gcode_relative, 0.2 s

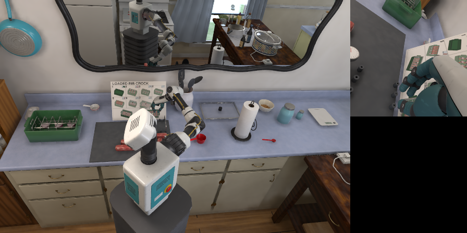R 467 -528 162, 13 11 -99, 75 64 17, 10, tips 15 34 125, 24 60 126, 7 60 126, -10 40 66, -22 39 60. Base. Camera -479 424 1312, 47 -58 -66, -73 -68 7

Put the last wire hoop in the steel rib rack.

G91 G1 X-1.8 Y-2.3 Z-1.2 A0.0 B0.0 C0.8 S10.4
